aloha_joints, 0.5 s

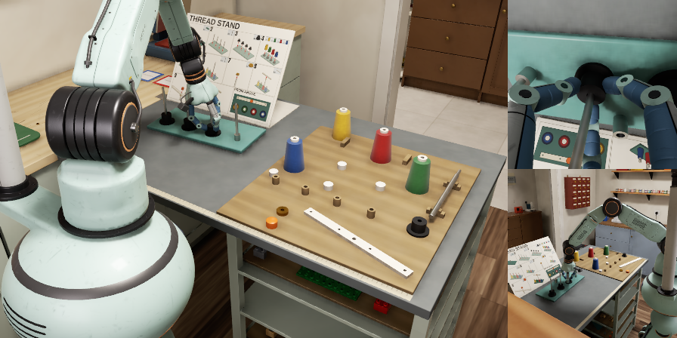R joints -27 50 87 -25 36 -20, 548 226 45, 19 -14 -97, 40 91 -5, 25, tips 0 -22 146, 18 10 146, -17 9 146. Torso joints 317. Base. Camera -457 -629 707, 69 49 -53, 57 -82 -2
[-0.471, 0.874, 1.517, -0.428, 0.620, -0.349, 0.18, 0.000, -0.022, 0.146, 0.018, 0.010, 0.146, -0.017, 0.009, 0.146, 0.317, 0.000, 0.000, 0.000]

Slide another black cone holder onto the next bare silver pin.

[-0.472, 0.834, 1.532, -0.415, 0.643, -0.365, 0.31, 0.000, -0.033, 0.146, 0.028, 0.016, 0.147, -0.028, 0.016, 0.146, 0.317, 0.000, 0.000, 0.000]
